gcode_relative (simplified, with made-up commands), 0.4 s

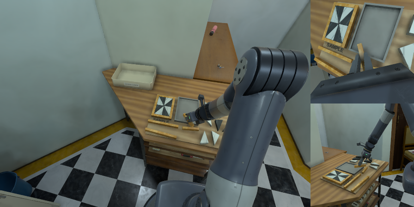R 514 52 82, 38 33 -86, 52 -85 -9, 13. Base. Camera 18 166 750, 65 11 -76, 16 -99 0

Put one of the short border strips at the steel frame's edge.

G91 G1 X8.0 Y1.5 Z-1.5 A-0.1 B-1.0 C15.0 S6.7
